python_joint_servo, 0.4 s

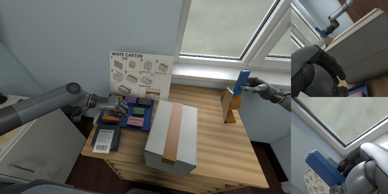R joints 34 50 0 47 129 -81 -1, 637 -374 259, -11 99 -8, 99 11 3, 17, tips 17 28 123, 25 63 125, 6 59 124, -13 55 119. L joints 4 78 -19 122 128 -45 -68, 439 179 157, 9 -42 -90, -20 88 -43, 13, tips 17 -33 124, 25 -62 124, 6 -62 125, -14 -62 121. Torso joints 757. Base. Camera 130 11 660, 66 11 -74, 16 -99 0
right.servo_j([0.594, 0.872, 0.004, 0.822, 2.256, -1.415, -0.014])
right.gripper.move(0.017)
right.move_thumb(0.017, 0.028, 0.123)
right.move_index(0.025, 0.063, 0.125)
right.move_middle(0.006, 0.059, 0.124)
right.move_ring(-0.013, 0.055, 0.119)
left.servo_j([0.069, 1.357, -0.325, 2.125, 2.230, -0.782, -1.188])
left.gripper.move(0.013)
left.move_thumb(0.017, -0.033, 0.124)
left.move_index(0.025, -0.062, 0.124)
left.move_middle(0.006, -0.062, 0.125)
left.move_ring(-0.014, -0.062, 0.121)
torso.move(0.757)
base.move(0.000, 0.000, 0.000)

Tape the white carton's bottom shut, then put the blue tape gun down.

right.servo_j([0.793, 0.839, -0.135, 0.708, 2.033, -1.426, -0.135])
right.gripper.move(0.001)
right.move_thumb(0.023, 0.061, 0.110)
right.move_index(0.023, 0.043, 0.117)
right.move_middle(0.006, 0.053, 0.122)
right.move_ring(-0.014, 0.051, 0.117)
left.servo_j([0.067, 1.357, -0.323, 2.124, 2.232, -0.784, -1.190])
left.move_thumb(0.017, -0.032, 0.124)
left.move_index(0.024, -0.062, 0.124)
